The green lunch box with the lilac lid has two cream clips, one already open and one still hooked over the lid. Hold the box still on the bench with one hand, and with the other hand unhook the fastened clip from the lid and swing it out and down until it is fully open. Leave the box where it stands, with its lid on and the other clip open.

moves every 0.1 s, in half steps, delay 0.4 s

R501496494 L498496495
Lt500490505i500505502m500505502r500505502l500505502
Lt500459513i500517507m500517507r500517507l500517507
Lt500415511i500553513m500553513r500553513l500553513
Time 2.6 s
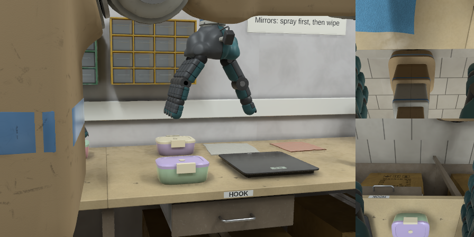C507 R519517447500600499402500478156t500404681i543593684m514593684r486593684l457593684e572464385 L405540491500600499598500522156t500597680i543407683m514407683r486407683l457407683e385495413

Lt500381492i500568511m500568511r500568511l500568511
Lt500385475i500562505m500562505r500562505l500562505
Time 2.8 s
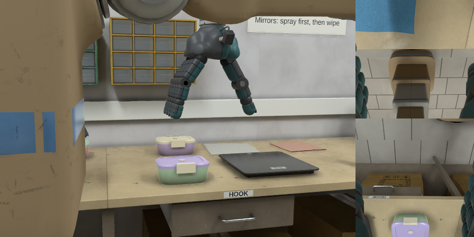C507 R519517447500600499403500478156t500404681i543593684m514593684r486593684l457593684e572464385 L405540491500600499598500522156t500596681i543407684m514407684r486407684l457407684e385495413

Li500539499m500539499r500539499l500539499
Li500517498m500517498r500517498l500517498
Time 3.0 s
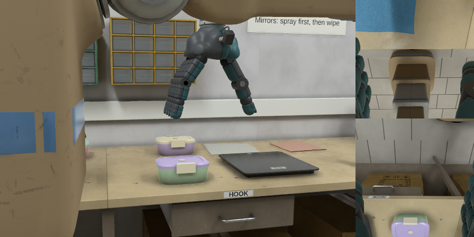C507 R519517447500600499403500478156t500404681i543593684m514593684r486593684l457593684e572464385 L405540491500600499598500522140t500582687i543416687m514416687r486416687l457416687e385495413

Lt500471483i500511499m500503500r500503500l500511499
Lt500472482m500503500r500503500
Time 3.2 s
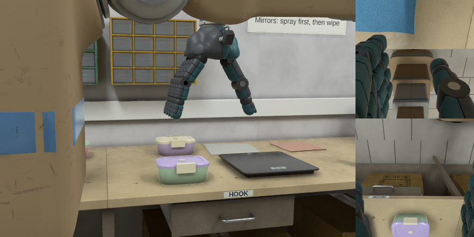C507 R519517447500600499403500478156t500404681i543593684m514593684r486593684l457593684e572464385 L405540491500600499598500522036t500521694i543459697m514459697r486459697l457459697e385495413

R499498502501504503500 L502498494502500494500t500474483m500503500r500503500
R495502517501512509500 L510498498505498487500t500474482m500508499r500508499
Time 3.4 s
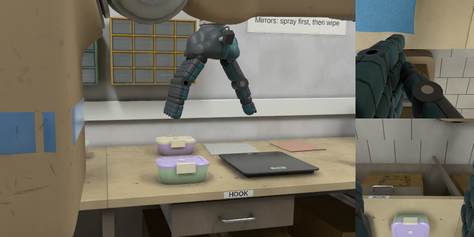C507 R519517447500600499403500478156t500404681i543593684m514593684r486593684l457593684e572464385 L405540491500600499598500522000t500486684i543474697m514474697r486474697l457474697e385495413

R490506535502520516500 L516502503507496479500t500474482i500513498m500510499r500510499l500513498
R486510548502526520500 L521502507510496472500t500473480i500511498m500511499r500511499l500511498
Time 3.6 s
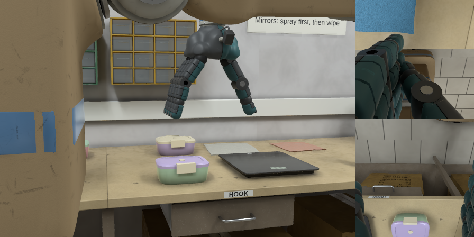C507 R519517447500600499403500478156t500404681i543593684m514593684r486593684l457593684e572464385 L405540491500600499598500522000t500485683i543472697m514472697r486472697l457472697e385495413

R485510555504528521500 L525502508511496468500i500511498m500510499r500510499l500511498
R485510557504528521500 L525502506510496465500t500472479i500511498m500509499r500509499l500511498
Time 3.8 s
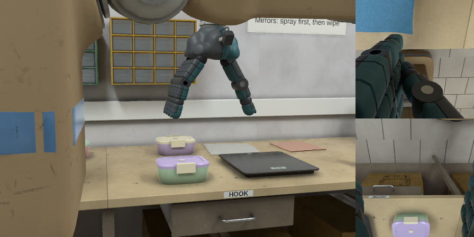C507 R518517449497600499402497482156t500404681i543593684m514593684r486593684l457593684e571468387 L407540492504600501597496523000t500485684i543472697m514472697r486472697l457472697e384497413

R483508556503528523500 L525500506510496465500t500472479i500512498m500507499r500507499l500512498
R483508556503528523500 L525500506512496466500t500470477
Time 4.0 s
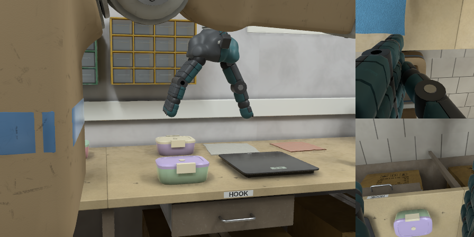C507 R517519455489599500401489491156t500404681i543593684m514593684r486593684l457593684e570474389 L409541493514599505596485524000t500486684i543474697m514474697r486474697l457474697e382500412

R484508558504528521500 L527500507512496466500t500468475m500506499r500506499l500511498
R483510560504530521500 L529500508512496466500t500472478m500508499r500508499
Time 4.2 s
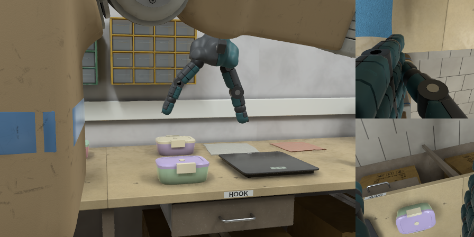C507 R516520460483599502401483499156t500404681i543593684m514593684r486593684l457593684e569477391 L412541494523597508594476524000t500487683i543474697m514474697r486474697l457474697e381502411

R481510561504530521500 L530500511512494466500m500515498r500515498
R480510563504528521500 L531502509510494467500t500473478m500514498r500514498
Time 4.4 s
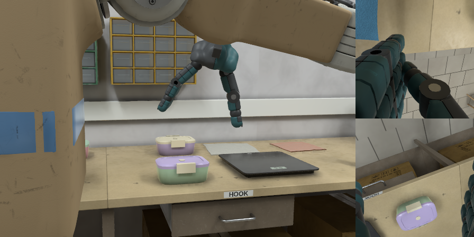C507 R514521466475597504404475509156t500404681i543593684m514593684r486593684l457593684e567482393 L415541495535593512590463525000t500487683i543474697m514474697r486474697l457474697e379505410

R481510566506528522500 L531502509510496467500t500472477m500512498r500512498
R479510569505530524500 L533502510512496466500t500470475m500512498r500512498
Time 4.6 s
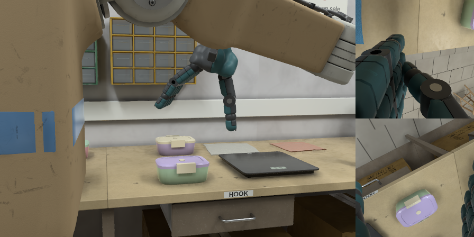C507 R512522473468594508408467519156t500404681i543593684m514593684r486593684l457593684e565487396 L418542497545588517584452524000t500486682i543474697m514474697r486474697l457474697e377509408

R478512573503530523500 L535504510512496466500t500472478
R476514577504530521500 L537504511512496466500t500472478
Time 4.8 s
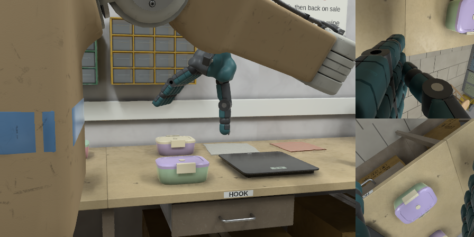C507 R510524480461591512413459529156t500404681i543593684m514593684r486593684l457593684e562491398 L422542498555581521577441524000t500487682i543475697m514475697r486475697l457476697e375513406

R474518582506530522500 L540504513512494466500m500508499r500508499
R473520589506530522500 L543506512512494466500m500508499r500508499
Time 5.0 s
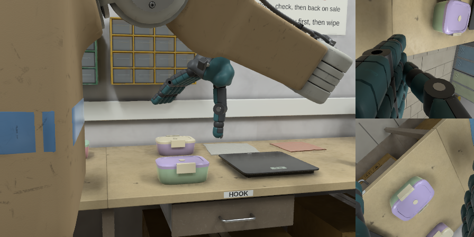C507 R507526488455588517421452537156t500404681i543593684m514593684r486593684l457593684e559495401 L426542500564573525569431523000t500488682i543477697m514476697r486476697l457477697e374516404

R472522590505528519500 L548508514512496466500
R470526591504526517500 L549510517511496468500t500472478m500506499r500506499
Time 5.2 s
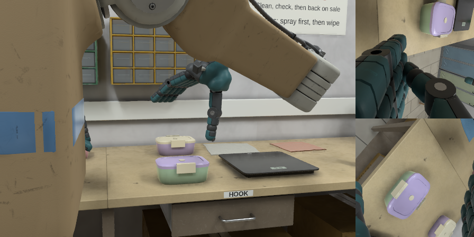C507 R505527497450583522430445546156t500404681i543593684m514593684r486593684l457593684e556499404 L430543502572563529560422520000t500489682i543477697m514477697r486477697l457477697e374519402

R471528588505520513500 L551512517510494472500m500505499r500505499
R476528577506512507500 L554514516510496476500
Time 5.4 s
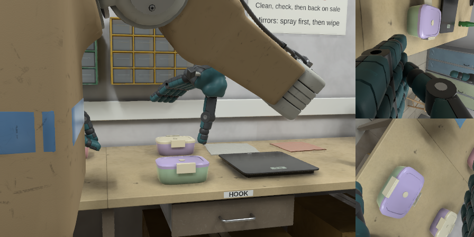C507 R502530506446579529440439552156t500404681i543593684m514593684r486593684l457593684e551503408 L435543504578552533549415518000t500489682i543477697m514477697r486477697l457477697e375521400

R481522559504506502500 L551514513507498483500m500508499r500508499
R486516544 L542512509m500507499r500507499
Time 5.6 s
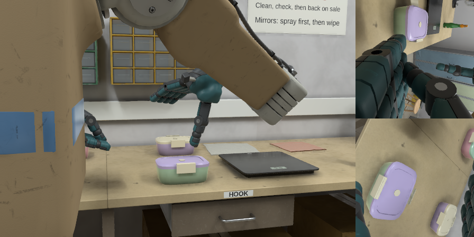C507 R499533516443575534450435558156t500404681i543593684m514593684r486593684l457593684e545506412 L440545506584541536538409515000t500489681i543477697m514477697r486477697l457477697e376523399

R492506525 L526504500
R498498506 L509498493m500508499r500508499
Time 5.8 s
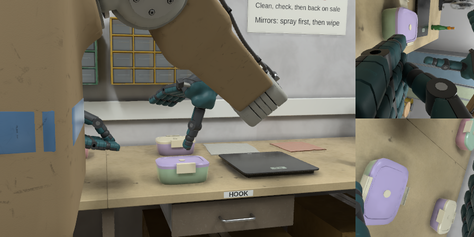C507 R496537526442572538457433560156t500404681i543593684m514593684r486593684l457593684e537507418 L446546509587531539528405513000t500488681i543477697m514476697r486476697l457477697e378522399

R500494496
hold
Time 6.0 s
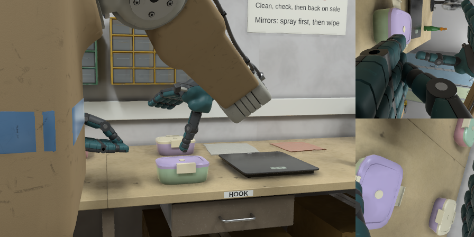C507 R494540533441571539458432560156t500404681i543593684m514593684r486593684l457593684e531507423 L451548511588525540523403511000t500488680i543476697m514476697r486476697l457476697e380518402

Lm500507499r500507499
L498492488
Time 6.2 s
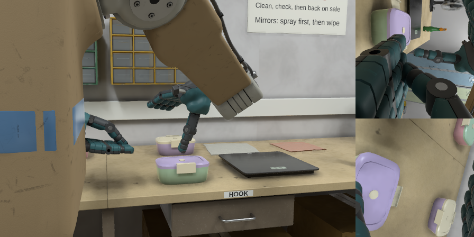C507 R494541535442571539458432560156t500404681i543593684m514593684r486593684l457593684e528505426 L454549513588525540523403511000t500488680i543476697m514476697r486476697l457476697e382514404

hold
R498494495 Le501492507
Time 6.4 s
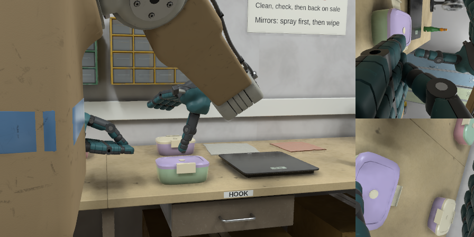C507 R494540535442571540458432560156t500404681i543593684m514593684r486593684l457593684e528505426 L454549513588526540523403511000t500488680i543476697m514476697r486476697l457476697e382514405

hold
Re488498512 Le501500507
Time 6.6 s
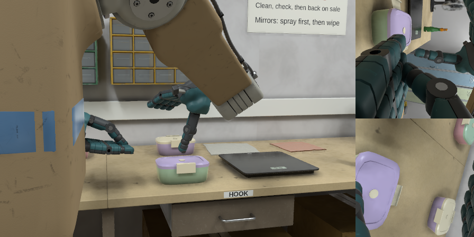C507 R494541535442571540458432560156t500404681i543593684m514593684r486593684l457593684e528505426 L454549513588526540523403511000t500488680i543476697m514476697r486476697l457476697e382514405

hold
Re489500515 Le501506507
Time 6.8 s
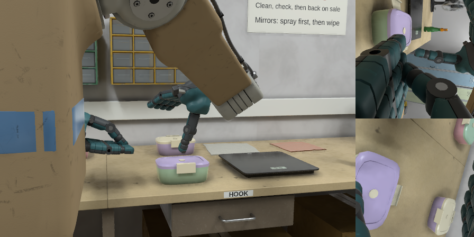C507 R494541535442571540458432560156t500404681i543593684m514593684r486593684l457593684e528505426 L454549513588526540524403511000t500488680i543476697m514476697r486476697l457476697e382514405

Re489502515 Le501508507
R498494495e489504515 Le501510507
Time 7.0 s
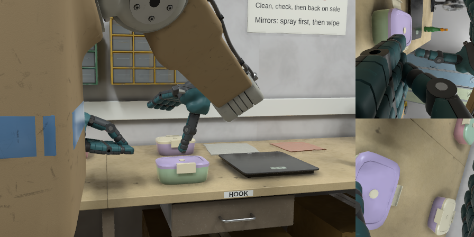C507 R494541535442571540458432560156t500404681i543593684m514593684r486593684l457593684e528506425 L454549513588526540524403511000t500488680i543476697m514476697r486476697l457476697e382515404

Re489502515 Le501506509
Re489506515 Lt500472479e501510509
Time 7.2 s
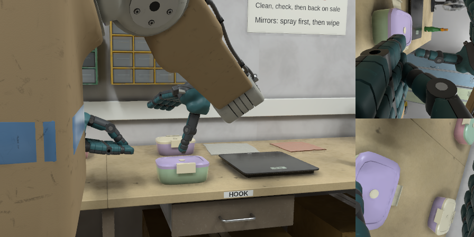C507 R494540535442571540458432560156t500404681i543593684m514593684r486593684l457593684e528507426 L454549512588526540524403511000t500488680i543476697m514476697r486476697l457476697e382518404

Re489508515 Le500512511
Re491508516 L499492493e500512511
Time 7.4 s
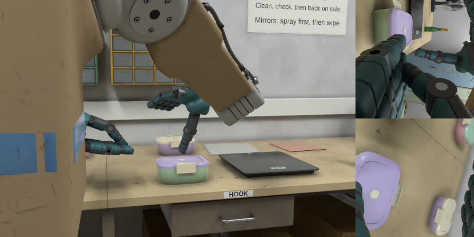C507 R494541535442571540458432560156t500404681i543593684m514593684r486593684l457593684e528508426 L454549512588526540524403511000t500488680i543476697m514476697r486476697l457476697e382521403

Re491510516 Le500514511
Re491510516 Le500516511
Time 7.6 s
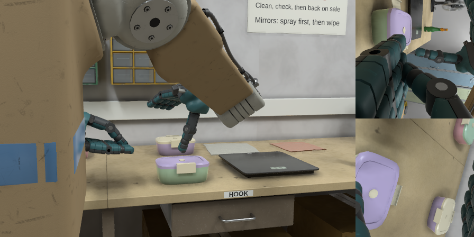C507 R494540535442571540458432560156t500404681i543593684m514593684r486593684l457593684e529510426 L454549512588526540524403511000t500488680i543476697m514476697r486476697l457476697e382525403

Re490512518 Lm500506499r500506499e500518511
Re490512518 Le499520513
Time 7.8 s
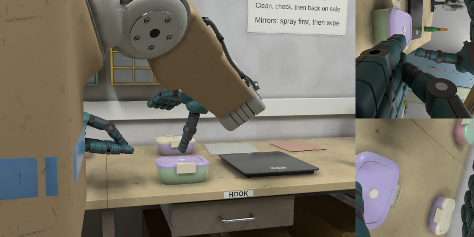C507 R494540535442571540458432560156t500404681i543593684m514593684r486593684l457593684e529511427 L454549512588526540524403511000t500488680i543476697m514476697r486476697l457476697e382527402

Re490514518 Le499520513
Re490514518 Lm500505499r500505499e499520513
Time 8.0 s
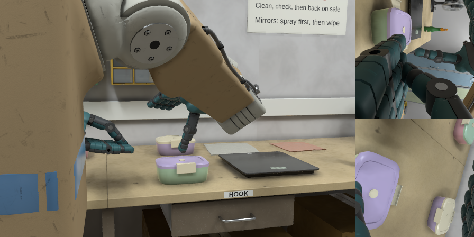C507 R494540535442571540458432560156t500404681i543593684m514593684r486593684l457593684e530513427 L454549512588526540524403511000t500488680i543476697m514476697r486476697l457476697e382530402

Re490514518 Lm500504500r500504500e498522514
Re490516518 Lm500510499r500510499e498522514
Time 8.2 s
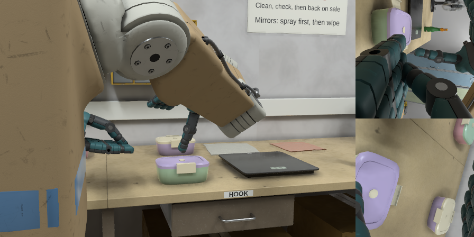C507 R494540535442571540458432560156t500404681i543593684m514593684r486593684l457593684e530515428 L454549512588526540524403511000t500488680i543476697m514476697r486476697l457476697e382534402

Re490516518 Le497522516
Re490516519 Lm500505499r500505499e497522516
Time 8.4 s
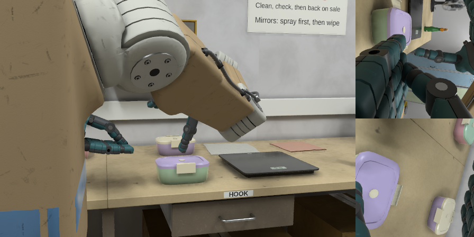C507 R494540535442571540458432560156t500404681i543593684m514593684r486593684l457593684e530518428 L454549512588526540524403511000t500488680i543476697m514476697r486476697l457476697e382538403

Re488516519 Lm500510498r500510498e497524516
Re488516519 Lm500509499r500509499e499522517
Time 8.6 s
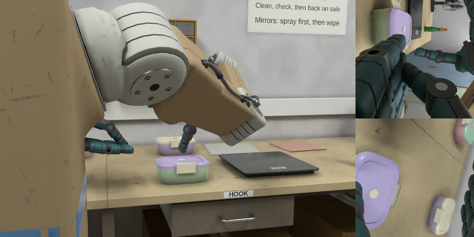C507 R494540535442571540458432560156t500404681i543593684m514593684r486593684l457593684e531520429 L454549512588526540524403511000t500487680i543476697m514476697r486476697l457476697e382542403

Re490516519 Lm500510499r500510499e497522516
Re488516519 Lm500505499r500505499e498522519
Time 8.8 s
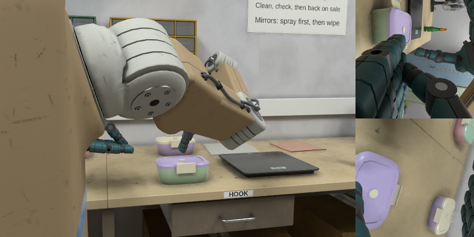C507 R494540535442571540458432560156t500404681i543593684m514593684r486593684l457593684e531522430 L454549512588526540524403511000t500488680i543476697m514476697r486476697l457476697e382546404

R498494495e488516519 Lm500510498r500510498e498522519
Re486516518 Le497522518
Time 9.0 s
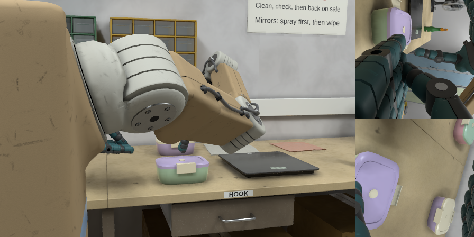C507 R494540535442571540458432560156t500404681i543593684m514593684r486593684l457593684e531525431 L454549512588526540524403511000t500487680i543476697m514476697r486476697l457476697e382550405

Re487520521 Lm500509499r500509499e497526523
Re486506513 Lm500505499r500505499e498508514
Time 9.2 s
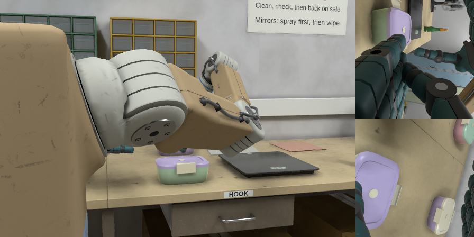C507 R494540535443571540458432560156t500404681i543593684m514593684r486593684l457593684e531527432 L454549512588526540524403511000t500487680i543476697m514476697r486476697l457476697e381554406

R498494495502500501500e487512516 Lm500504500r500504500e499512517
Re486518518 Lm500510499r500510499e496522520
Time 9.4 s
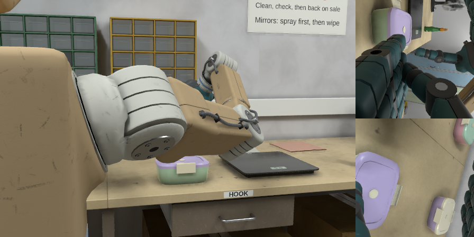C507 R494540535443571540458432560156t500404681i543593684m514593684r486593684l457593684e531530434 L454549512588526540524403511000t500487680i543476697m514476697r486476697l457476697e381559408

R499496497e485514520 Lm500510499r500510499e496520520
Re483512519 Le498518521
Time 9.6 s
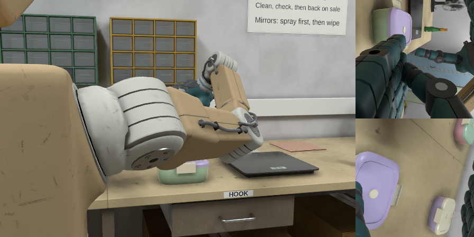C507 R494539535442571540458432560156t500404681i543593684m514593684r486593684l457593684e531531435 L454548512588526540523403511000t500487680i543476697m514476697r486476697l457476697e381561409

Re483512519 Le496518520
Re483512519 Lm500509499r500509499e498518521
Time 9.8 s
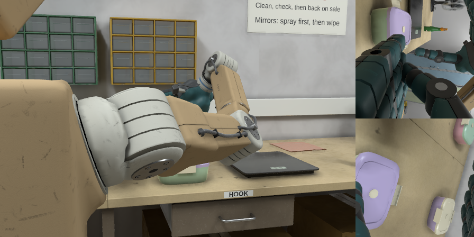C507 R494540535442571540458432560156t500404681i543593684m514593684r486593684l457593684e531533435 L454549512588526540524403511000t500487680i543475697m514475697r486475697l457475697e381563409

Re481514518 Le498518521
Re482514521 Le498518521
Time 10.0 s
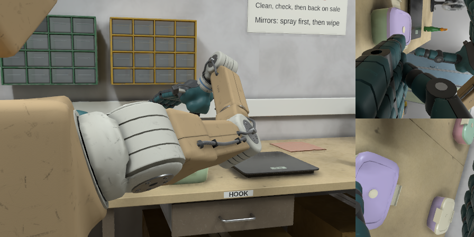C507 R494540535442571540458432560156t500404681i543593684m514593684r486593684l457593684e530535436 L454549512588526540524403511000t500487680i543476697m514476697r486476697l457476697e380566411

Re481512520 Le495518522
Re481512518 Le495518522
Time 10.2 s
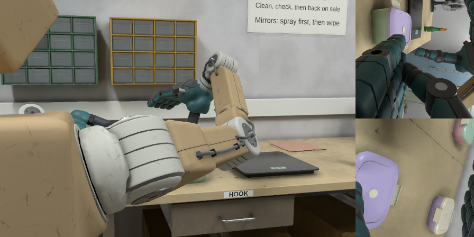C507 R494540535442571540458432560156t500404681i543593684m514593684r486593684l457593684e530537438 L454549512588526540524403511000t500487680i543476697m514476697r486476697l457476697e380570413

Re481512518 Le498516521
Re481512518 L501496494e498516521
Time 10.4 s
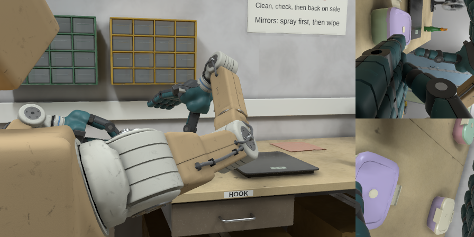C507 R494540535442571540458432560156t500404681i543593684m514593684r486593684l457593684e529538439 L454549512588526540524403511000t500487680i543476697m514476697r486476697l457476697e379572414

Re480510517 Le498518521
R498498495e480510517 Le496516520
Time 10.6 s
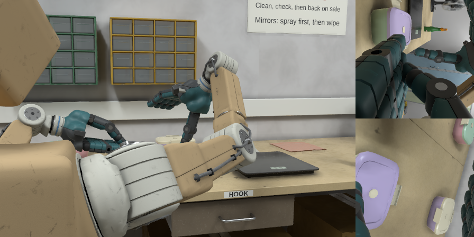C507 R494540535442571540458432560156t500404681i543593684m514593684r486593684l457593684e529540440 L454549512588526540524403511000t500487680i543476697m514476697r486476697l457476697e379574416

Re480510517 Le496514520
Re480508517 Le496514520
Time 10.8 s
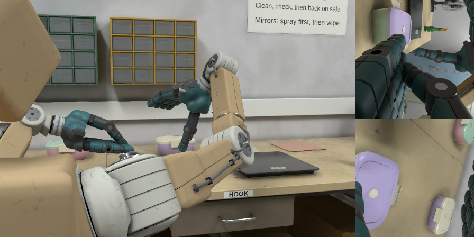C507 R494540535442571540458432560156t500404681i543593684m514593684r486593684l457593684e528542442 L454549512588526540524403511000t500487680i543476697m514476697r486476697l457476697e378577418

Re480508516 Le497512518
Re481506514 Le497510516
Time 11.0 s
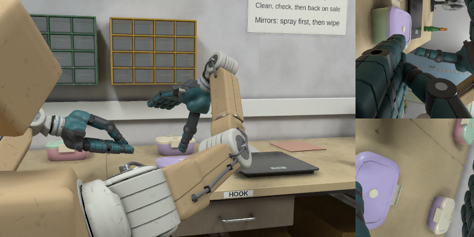C507 R494540535442571540458432560156t500404681i543593684m514593684r486593684l457593684e527543443 L454549512588526540524403511000t500487680i543476697m514476697r486476697l457476697e378580420

Re482504512 Le498508514
Re482504512 Le499508513
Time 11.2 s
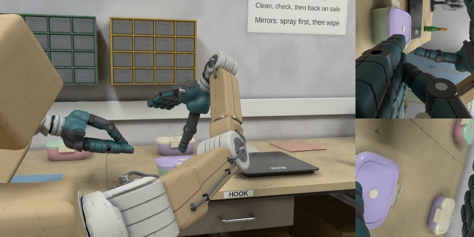C507 R494540535442571540458432560156t500404681i543593684m514593684r486593684l457593684e526545444 L454549512588526540524403511000t500487680i543476697m514476697r486476697l457476697e377582422

R498498495e482502512 Le500506511
Re483502510 Le500506511
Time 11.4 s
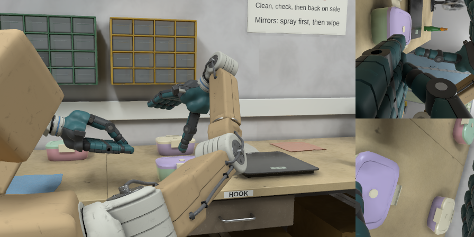C507 R494540535442571540458432560156t500404681i543593684m514593684r486593684l457593684e525546445 L454549512588526540524403511000t500487680i543476697m514476697r486476697l457476697e377584424

Re483502510 L497498497e500506511
Le501504509
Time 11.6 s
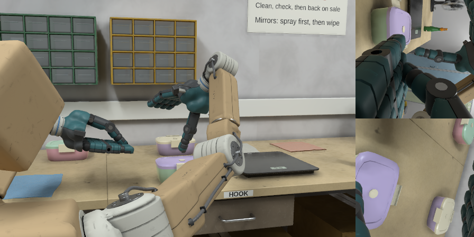C507 R494540535442571540458432560156t500404681i543593684m514593684r486593684l457593684e524547446 L454549512588526540524403511000t500487680i543476697m514476697r486476697l457476697e377585426

Re485500509 Le501502507
R498498495 L500496496
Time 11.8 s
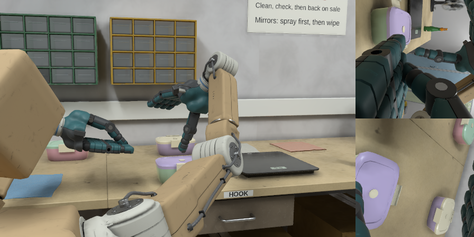C507 R494540535442571540458432560156t500404681i543593684m514593684r486593684l457593684e523548447 L454549512588526540524403511000t500487680i543476697m514476697r486476697l457476697e376586427

Re486502507 Le500502504
hold
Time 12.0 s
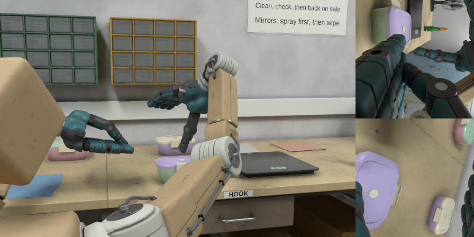C507 R494540535442571540458432560156t500404681i543593684m514593684r486593684l457593684e522548448 L454549512588526540524403511000t500487680i543476697m514476697r486476697l457476697e376587428

R497500497
Re487496505 Le501498503
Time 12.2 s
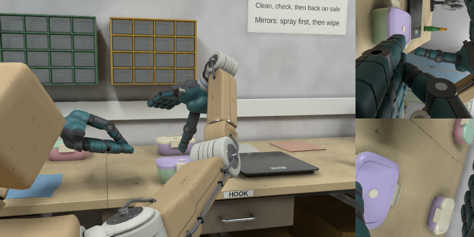C507 R494540535442571540458432560156t500404681i543593684m514593684r486593684l457593684e522548448 L454549512588526540524403511000t500487680i543476697m514476697r486476697l457476697e376588429

hold
hold
